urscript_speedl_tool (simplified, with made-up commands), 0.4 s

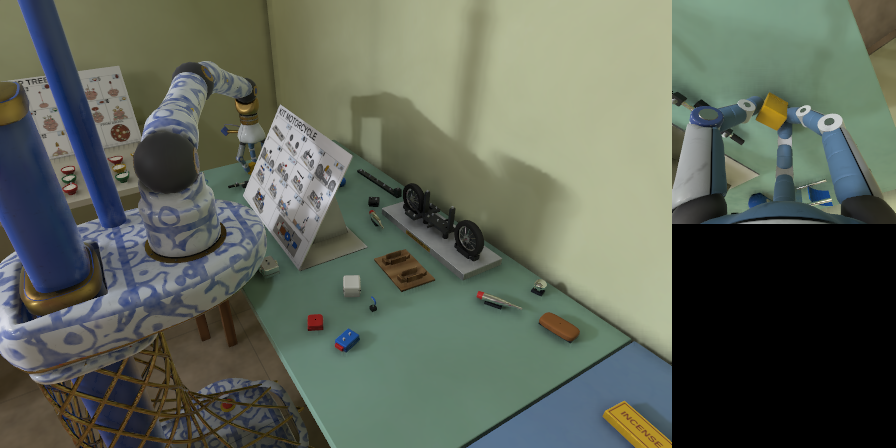R -290 646 1379, 0 100 0, 65 0 76, 17, tips 0 -34 146, 6 5 145, -6 5 144. Base. Camera 674, -2 54 84, 100 3 0

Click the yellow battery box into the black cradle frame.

speedl(in_tool([-0.033, 0.023, -0.017, 0.00, 0.00, 0.02]), a=5)
rq_move(251)
set_thumb([0.000, 0.000, 0.000])
set_index([0.002, 0.000, 0.002])
set_middle([0.000, -0.003, 0.002])
set_base([0.000, 0.000, 0.000])
